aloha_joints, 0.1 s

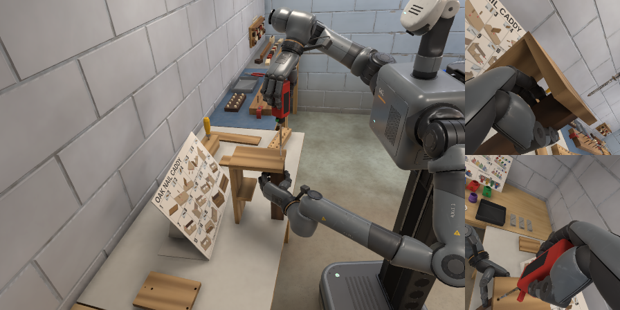R joints 99 65 -60 105 -78 69 -158, 458 25 494, 3 6 -100, 69 72 7, 35, tips 17 22 123, 26 74 124, 6 74 125, -15 70 121. L joints 3 44 -22 118 117 -32 17, 475 30 226, -23 -97 -1, -97 23 0, 41, tips 18 -19 123, 26 -76 125, 6 -77 124, -15 -77 121. Torso joints 759. Base. Camera 560 871 892, 6 -82 -57, -100 -2 -8
[0.055, 0.773, -0.378, 2.064, 2.048, -0.560, 0.302, 0.43, 0.018, -0.019, 0.123, 0.026, -0.076, 0.125, 0.006, -0.077, 0.124, -0.015, -0.077, 0.121, 1.735, 1.132, -1.051, 1.833, -1.364, 1.199, -2.756, 0.37, 0.017, 0.022, 0.123, 0.026, 0.074, 0.124, 0.006, 0.074, 0.125, -0.015, 0.070, 0.121, 0.759, 0.000, 0.000, 0.000]

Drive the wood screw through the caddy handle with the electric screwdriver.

[0.057, 0.777, -0.381, 2.065, 2.046, -0.556, 0.310, 0.27, 0.026, -0.071, 0.098, 0.023, -0.043, 0.114, 0.006, -0.061, 0.120, -0.015, -0.068, 0.119, 1.741, 1.123, -1.057, 1.832, -1.371, 1.204, -2.749, 0.21, 0.024, 0.072, 0.098, 0.026, 0.054, 0.119, 0.006, 0.049, 0.114, -0.017, 0.065, 0.120, 0.759, 0.000, 0.000, 0.000]
